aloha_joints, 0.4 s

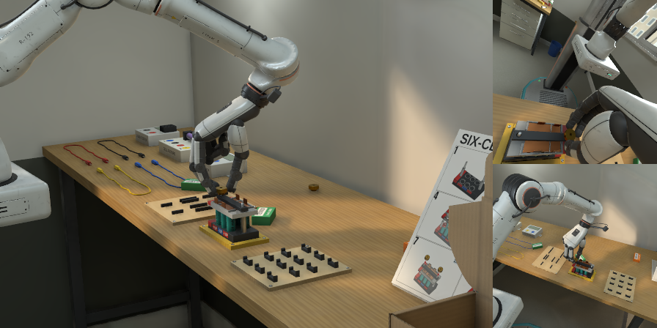R joints 26 45 76 -36 117 146, 521 -238 102, 0 -1 -100, -85 53 -1, 16, tips 20 47 177, 34 87 179, 9 82 176, -14 61 79, -31 59 73. Torso joints 510. Camera -332 -1728 567, 51 83 -24, 85 -53 -3
[0.457, 0.786, 1.325, -0.633, 2.047, 2.544, 0.12, 0.020, 0.047, 0.177, 0.034, 0.087, 0.179, 0.009, 0.082, 0.176, -0.014, 0.061, 0.079, -0.031, 0.059, 0.073, 0.510]

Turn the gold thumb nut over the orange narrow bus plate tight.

[0.391, 0.754, 1.375, -0.781, 2.011, 2.315, 0.17, 0.020, 0.043, 0.177, 0.034, 0.091, 0.179, 0.009, 0.086, 0.177, -0.014, 0.062, 0.079, -0.030, 0.059, 0.073, 0.510]
